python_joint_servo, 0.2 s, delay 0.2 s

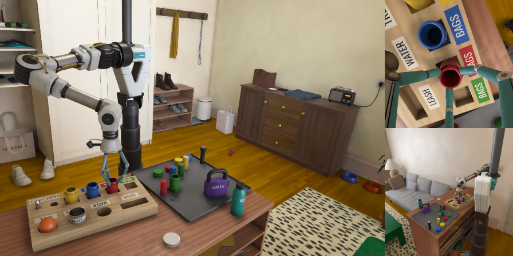R joints 68 83 -96 122 72 -67 -66, 396 -433 90, 1 1 -100, -31 95 1, 36, tips 0 -22 198, 24 13 198, -19 13 198. Torso joints 446. Base. Camera 1262 -1061 738, -56 75 -35, 78 62 8
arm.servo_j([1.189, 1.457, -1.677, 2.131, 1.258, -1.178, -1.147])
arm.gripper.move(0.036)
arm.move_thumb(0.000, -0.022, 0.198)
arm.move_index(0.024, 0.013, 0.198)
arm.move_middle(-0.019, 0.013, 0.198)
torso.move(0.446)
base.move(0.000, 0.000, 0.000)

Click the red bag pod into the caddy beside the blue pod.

arm.servo_j([1.192, 1.465, -1.669, 2.142, 1.266, -1.189, -1.148])
arm.gripper.move(0.021)
arm.move_thumb(0.000, -0.002, 0.192)
arm.move_index(-0.001, -0.001, 0.190)
arm.move_middle(0.004, -0.002, 0.190)
